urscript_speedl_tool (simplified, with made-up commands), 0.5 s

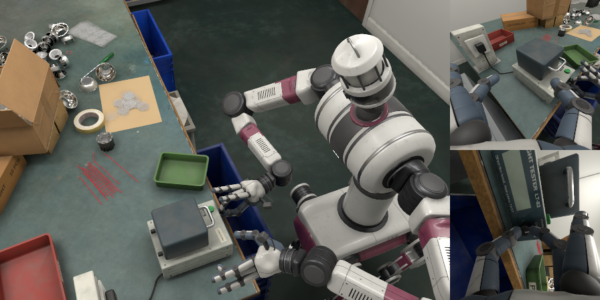R -2 1158 729, -83 15 -54, -23 -97 7, 10, tips 0 -14 144, 23 87 142, 0 14 146, -23 87 142. L 15 989 500, -86 37 35, 41 11 91, 90, tips 0 55 145, 23 -102 129, 0 -53 147, -23 -102 129. Camera 1975, 0 76 65, 100 0 0

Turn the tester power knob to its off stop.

right: speedl(in_tool([0.000, 0.000, 0.000, 0.00, 0.00, 0.00]), a=5)
right: rq_move(225)
right: set_thumb([0.000, -0.058, 0.029])
right: set_index([0.000, -0.004, 0.004])
right: set_middle([0.000, 0.084, 0.052])
right: set_ring([0.000, -0.004, 0.004])
left: speedl(in_tool([0.000, 0.000, 0.000, 0.00, 0.00, 0.00]), a=5)
left: rq_move(73)
left: set_thumb([0.000, 0.000, 0.000])
left: set_index([0.000, 0.000, 0.000])
left: set_middle([0.000, 0.000, 0.000])
left: set_ring([0.000, 0.000, 0.000])
